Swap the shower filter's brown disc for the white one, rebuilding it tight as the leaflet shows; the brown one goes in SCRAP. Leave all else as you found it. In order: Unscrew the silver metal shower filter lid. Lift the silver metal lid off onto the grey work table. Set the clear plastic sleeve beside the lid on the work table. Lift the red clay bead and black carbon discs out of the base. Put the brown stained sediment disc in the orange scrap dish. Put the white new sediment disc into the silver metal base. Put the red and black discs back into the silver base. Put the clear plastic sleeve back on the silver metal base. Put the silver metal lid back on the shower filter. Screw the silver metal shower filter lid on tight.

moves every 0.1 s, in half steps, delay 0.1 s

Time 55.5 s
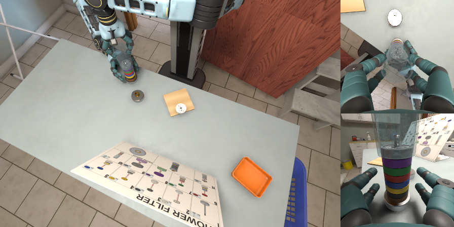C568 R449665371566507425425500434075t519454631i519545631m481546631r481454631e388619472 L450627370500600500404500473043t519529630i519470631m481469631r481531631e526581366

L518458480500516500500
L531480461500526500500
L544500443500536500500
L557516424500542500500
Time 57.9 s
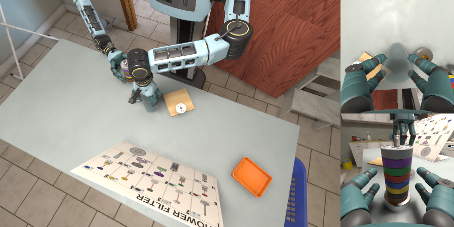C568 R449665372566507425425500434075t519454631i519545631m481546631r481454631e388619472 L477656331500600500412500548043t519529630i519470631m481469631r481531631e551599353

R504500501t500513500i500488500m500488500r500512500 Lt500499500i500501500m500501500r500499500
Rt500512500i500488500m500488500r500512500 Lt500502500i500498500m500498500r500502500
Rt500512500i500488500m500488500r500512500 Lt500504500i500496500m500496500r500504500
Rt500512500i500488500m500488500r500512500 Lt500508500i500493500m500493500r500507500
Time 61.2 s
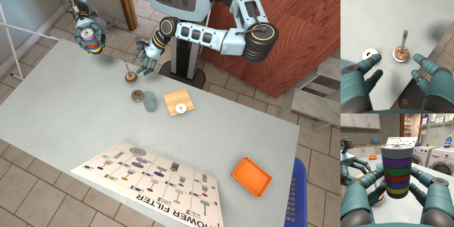C568 R418633382544507411410500456043t519471631i519530631m481530631r481471631e395601503 L465654372435574482473499596060t519538631i519462631m481462631r481538631e571603353

R488498505499504502500 L473528499496522522500
L484518498
hold
hold
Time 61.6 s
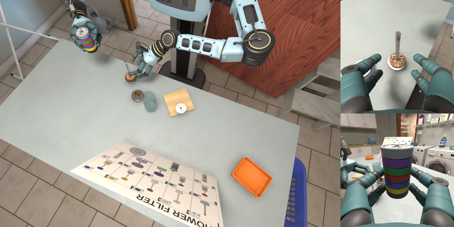C568 R414633383542507409409500458043t519471631i519530631m481530631r481471631e396600504 L460658372425565490486499599060t519538631i519462631m481462631r481538631e572609353

hold
hold
L496506501
L486514498498500499500
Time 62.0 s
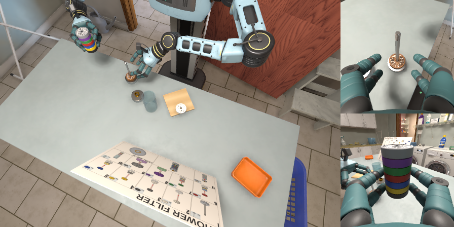C568 R414633383541507409409500458043t519471631i519530631m481530631r481471631e396600504 L459659372424564490487499599060t519538631i519462631m481462631r481538631e573609353

L472526497
L460536496
L454540494
L453540496
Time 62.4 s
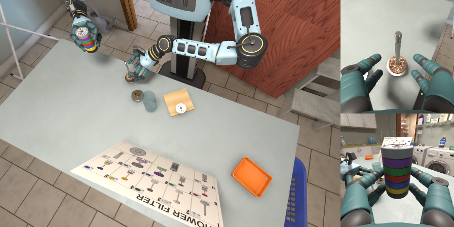C568 R414633383541507409409500458043t519471631i519530631m481530631r481471631e396600504 L454663371424564490487500599060t519538631i519462631m481462631r481538631e568611353

L464532497
L476522498
L488512499
hold
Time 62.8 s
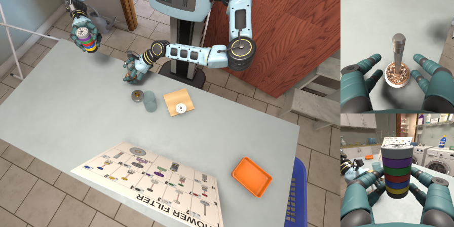C568 R414633383541507409409500458043t519471631i519530631m481530631r481471631e396600504 L448668370424564490487500599060t519538631i519462631m481462631r481538631e562615353

hold
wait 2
L502498501500498500500t499488500i500512500m500512500r500488500
L502498501500496500500
L502498501500494500500t500488500i500512500m500512500r500488500
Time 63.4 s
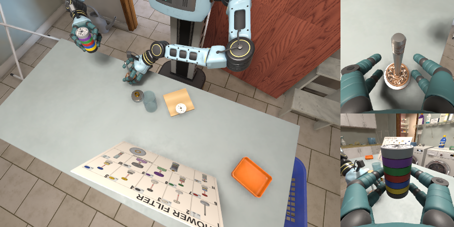C568 R414633383541507409409500458043t519471631i519530631m481530631r481471631e396600504 L448669370424564490487500599057t519537631i519463631m481463631r481537631e561616353

L502498501500494500500t500499500i500501500m500501500r500498500
L502488501t500499500i500503500m500506499r500494499
L501478502t500497499i500508498m500511497r500489497
L501460502t500493498i500512497m500515496r500485496e497470495
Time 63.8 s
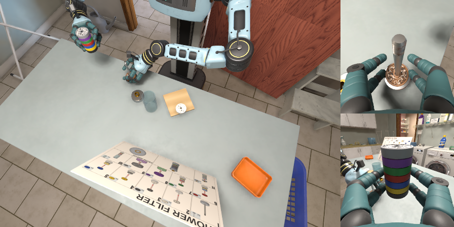C568 R414633383541507409409500458043t519471631i519530631m481530631r481471631e396600504 L448668370424564488484500599038t519527631i519473631m481469631r481530632e561616353

L503444503m500515496r500485496
L503434503
L504430501
L502428501
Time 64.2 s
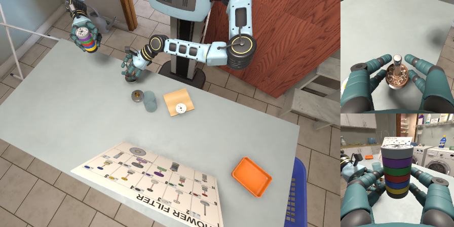C568 R414633383541507409409500458043t519471631i519530631m481530631r481471631e396600504 L448661370424564487484500599022t519521629i519483628m481470631r481529631e561612353

L502426501
L502428501m500514497
L504428501
L503426503
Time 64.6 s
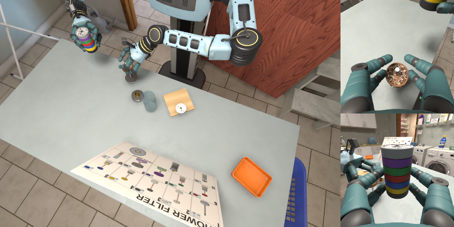C568 R414633383541507409409500458043t519471631i519530631m481530631r481471631e396600504 L448650370425564487484500599021t519521629i519484628m481470631r481529631e561605352

L504428501e504454501
L507436498500498500500
L515446490500494500500
L539462471500488500500
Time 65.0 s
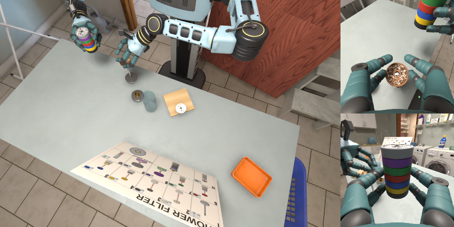C568 R414633383541507409409500458043t519471631i519530631m481530631r481471631e396600504 L448639370425564487483500599021t519521629i519484628m481470631r481529631e562598352

L563478448499484502500
L585494427499480502500
L600502412500478500500
L607508406500478500500e609504525
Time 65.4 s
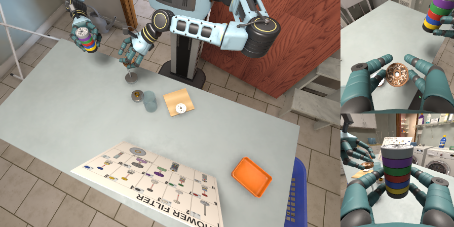C568 R414633383542507409409500458043t519471631i519530631m481530631r481471631e396600504 L456635363425564482476500597021t519521629i519484628m481470631r481529631e571596353

Re498510499 L612510405500478500500
L612510403500476500500
L612510403501476498500
L612510403501476498500
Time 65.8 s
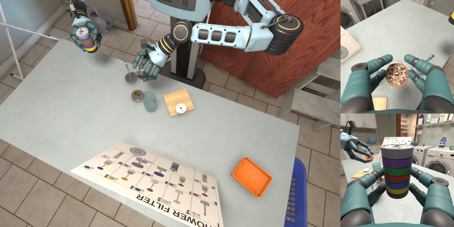C568 R414633383542507409409500458043t519471631i519530631m481530631r481471631e396601505 L472636348428564473465500594021t519521629i519484628m481470631r481529631e589598357

L614512404501476498500
L614512404498476499500
L612512403498476499500
L612510403498476499500
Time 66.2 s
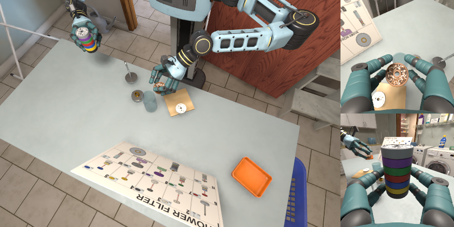C568 R414633383542507409409500458043t519471631i519530631m481530631r481471631e396601505 L490638332432564464453500588021t519521629i519484628m481470631r481529631e603600365

L613510401500476500500
L612510403500478500500
L612510403501478498500
L612510403500476500500
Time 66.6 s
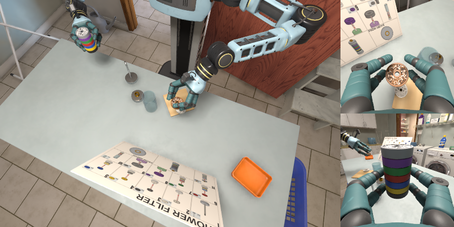C568 R414633383542507409409500458043t519471631i519530631m481530631r481471631e396601505 L507640316437564456442500582021t519521629i519484628m481470631r481529631e612601373

L612508403500476500500
L612510403498476499500
L612508403498476499500
L612510403499476498500
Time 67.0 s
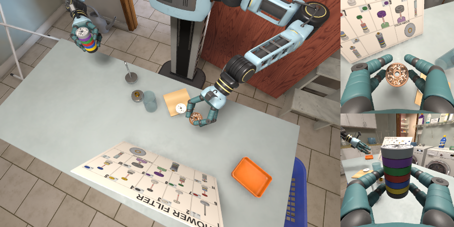C568 R414633383541507409409500458043t519471631i519530631m481530631r481471631e396601505 L525641301443564449433499574021t519521629i519484628m481470631r481529631e616602377

Re500500500 L612510403501476498500e498496499
L610510403500476500500e496496493
L610508403498476499500e491498487
L610510403498476499500e486502482
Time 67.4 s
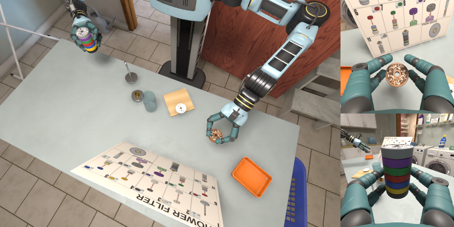C568 R414633383541507409409500458043t519471631i519530631m481530631r481471631e396601505 L542643285450565442424500565021t519521629i519484628m481470631r481529631e616602378

L610508403498476499500e479502476
L610508403500476500500e473502468
L610510405500476500500e465502462
L603516409499476498500
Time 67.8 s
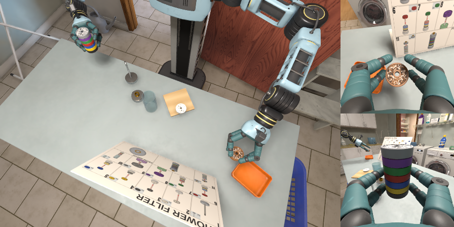C568 R414633383541507409409500458043t519471631i519530631m481530631r481471631e396601505 L560645269457564436417499555021t519521629i519484628m481470631r481529631e613603375

L592524419499476498500
L567530441499480498500
L541532463498486499500
L519524482
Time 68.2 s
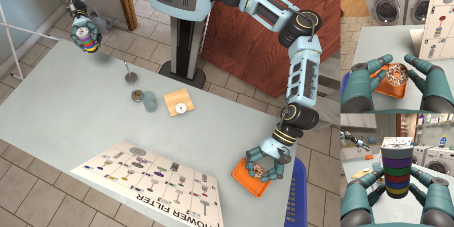C568 R414633383541507409409500458043t519471631i519530631m481530631r481471631e396601505 L575648256465565432411500545021t519521629i519484628m481470631r481529631e607604368

hold
L502504501
hold
hold
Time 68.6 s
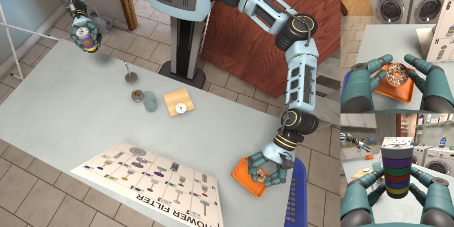C568 R414633383541507409409500458043t519471631i519530631m481530631r481471631e396601505 L578652253468564431409500542021t519521629i519484628m481470631r481529631e605605367

hold
hold
hold
L497496503
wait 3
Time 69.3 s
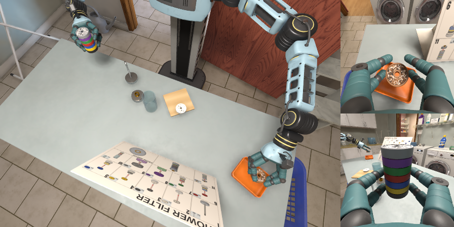C568 R414633383541507409409500458043t519471631i519530631m481530631r481471631e396601505 L578652253468564430409500542021t519521629i519484628m481470631r481529631e605605367

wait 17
Rt500509498i500483495m500485496r500514497
hold
hold
hold
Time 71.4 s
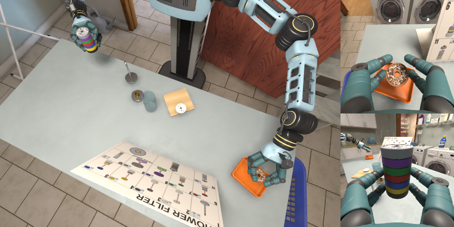C568 R414633383541507409409500458043t519471631i519530631m481529631r481470631e396601505 L577651253468564430409500542021t519521629i519484628m481470631r481529631e605605367

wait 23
L509504498
L516512494500498500500
L518530494
L514550495
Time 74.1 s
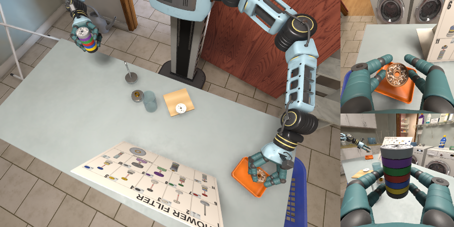C568 R414633383541507409409500458043t519470631i519529631m481529631r481470631e396601505 L578652253468564430409500542021t519521629i519484628m481470631r481529631e605606367

L509564498500500500500
L504574501
L501574502
L499570504
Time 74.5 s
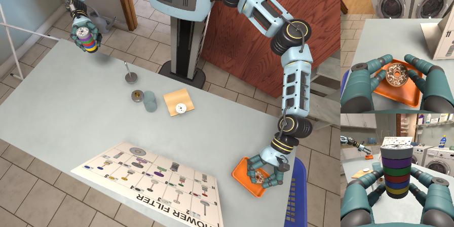C568 R414633383541507409409500458043t519470631i519529631m481529631r481470631e396601505 L580661252468564430409500542021t519521629i519484628m481470631r481529631e602609365

L501556502
L501540502
L501522502
hold
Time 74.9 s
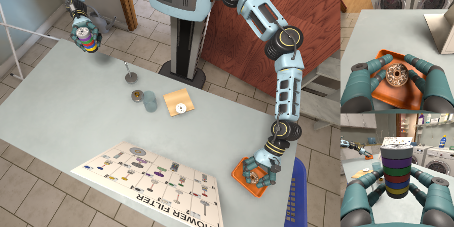C568 R414633383541507409409500458043t519470631i519529631m481529631r481470631e396601505 L580671252468564430409500542021t519521629i519484628m481470631r481529631e600614364

hold
hold
hold
L499498502500502500500
L499498502500504500500t500504501i500495501m500509498r500491498
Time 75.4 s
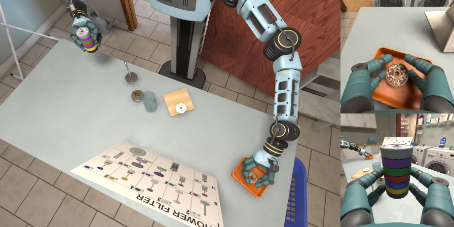C568 R414633383541507409409500458043t519470631i519529631m481529631r481470631e396601505 L580673252468564430409500542021t519521629i519484628m481470631r481529631e599615364

L499498502500506500500t500510502i500487503m500501500r500499500
L501496504500506500500t500514502i500482503m500495500r500506500
L501484504500506500500t500512501i500484502m500494500r500506500
L499470504m500494500r500506500
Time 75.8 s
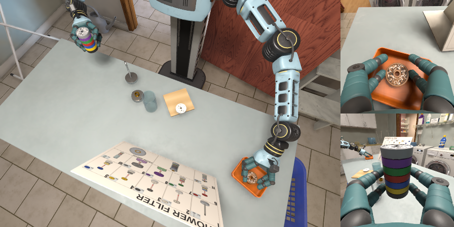C568 R414633383541507409409500458043t519470631i519529631m481529631r481470631e396601505 L580672252466565432410500544043t519531631i519472631m481468631r481532631e598616364

L496450507m500496500r500503500
L488438515m500499500
L468444537500504500500
L444460562500508500500
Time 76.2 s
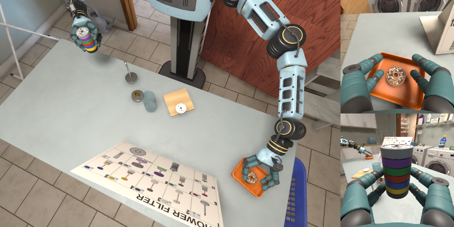C568 R414633383541507409409500458043t519470631i519529631m481529631r481470631e396601505 L579665253465564432411500545055t519536631i519465631m481464631r481536631e601613365

L424476585500510500500
L409484600500512500500
L399486610499514502500
L396488613499514502500
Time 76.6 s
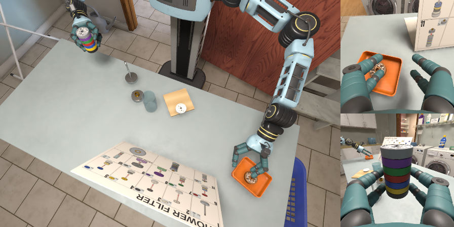C568 R414633383542507409409500458043t519470631i519529631m481529631r481470631e396601505 L567661265463565433413501549055t519536631i519465631m481464631r481536631e610607372

L393488615501514502500
L393488615501514502500
L393488615502516501500
L393488615500516500500
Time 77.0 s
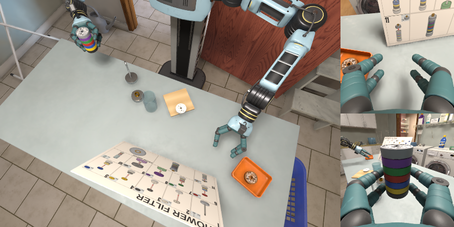C568 R414633383542507409409500458043t519470631i519529631m481529631r481470631e396602505 L551659283458564436417500555055t519536631i519465631m481464631r481536631e616605378

L395488615500514500500
L396488613499514502500
L396488613501514502500
L396488613501514502500e490498483
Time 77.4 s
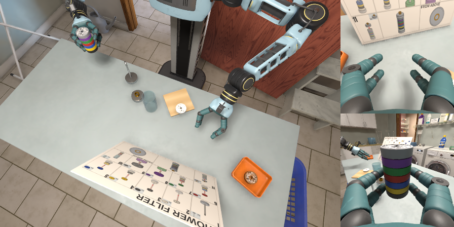C568 R414633383541507409409500458043t519470631i519529631m481529631r481470631e396602505 L534658300453564439421501561055t519536631i519465631m481464631r481536631e618605381

L396488613500514500500e482496475
L399490610500514500500
L409506600500514500500
L422522585500514500500
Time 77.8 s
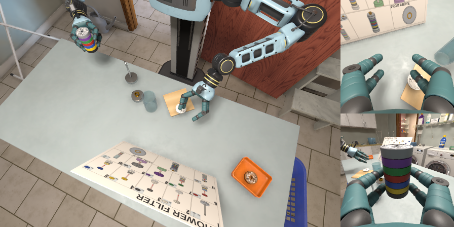C568 R414633383541507409409500458043t519470631i519529631m481529631r481470631e396602505 L518656318449564443426500567055t519536631i519464631m481464631r481536631e616605378

L447534559502512501500
L470538536501510502500
L487528517
hold
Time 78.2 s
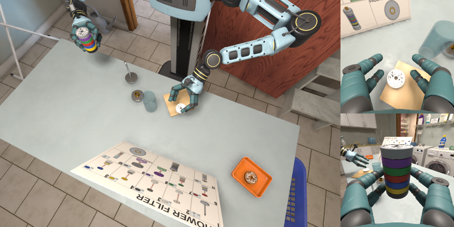C568 R414633383541507409409500458043t519470631i519529631m481529631r481470631e396602505 L509661327446565446430500571055t519536631i519464631m481464631r481536631e612607373

hold
L501502502500500500500
hold
hold
L509506498t500503500i500497500m500497500r500503500
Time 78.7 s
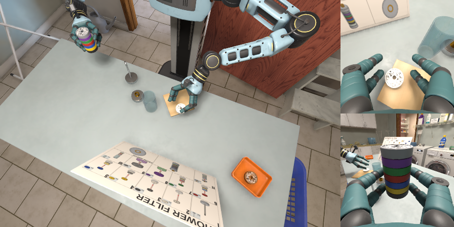C568 R414633383541507409409500458043t519470631i519529631m481529631r481470631e396602505 L509663327445564447430500572055t519536631i519464631m481464631r481536631e611608373

L515516498
L515532498498500499500r500502500
L511544499m500499500
L506544500
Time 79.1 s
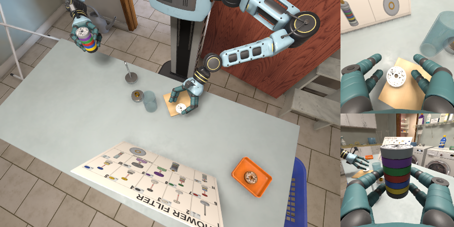C568 R414633383541507409409500458043t519470631i519529631m481529631r481470631e396602505 L510666327445564447430500572060t519538631i519462631m481462631r481538631e612608373

L504536501
L501522502
hold
L501504502
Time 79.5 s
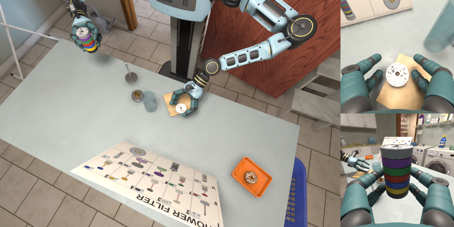C568 R414633383541507409409500458043t519470631i519529631m481529631r481470631e396602505 L511671326445564446430500572060t519539631i519462631m481462631r481538631e611610373

Ri500485496m500486496
hold
hold
hold
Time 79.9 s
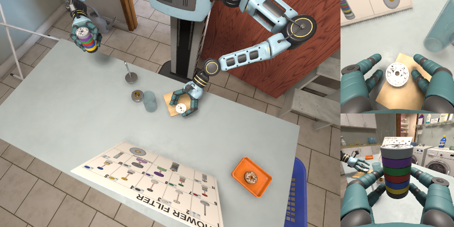C568 R414633383541507409409500458043t519470631i519530631m481530631r481470631e396602505 L511672327445564446430500572060t519539631i519462631m481462631r481538631e611610373

hold
hold
L502500501
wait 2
L502500501500502500500t500488500i500512500m500512500r500488500
L502500501500504500500
L502500501500506500500t500488500i500512500m500512500r500488500
L502498501500506500500t500499500i500503500m500501500r500496500
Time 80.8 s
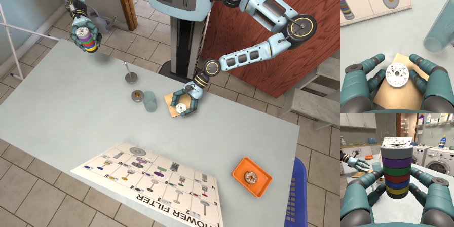C568 R414633383541507409409500458043t519470631i519530631m481530631r481470631e396602505 L511672326444564447431500573042t519529631i519470631m481470631r481531631e611610373

L502490501500506500500t500499500i500503499m500505499r500495499
L502480501t500497499i500507498m500510498r500489498
L501462502500504500500t500493498i500512497m500515496r500485496
L498448506500508500500i500510497
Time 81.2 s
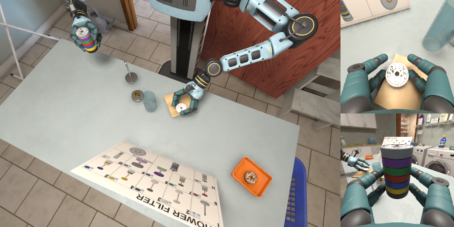C568 R414633383541507409409500458043t519471631i519530631m481530631r481470631e396602505 L511670326443564449433500574033t519526630i519476630m481470631r481530631e612610373

L485442519500512500500
L466440535500518500500i500502499m500514497
L444440556500524500500e484482481
L427442572500528500500e471482470
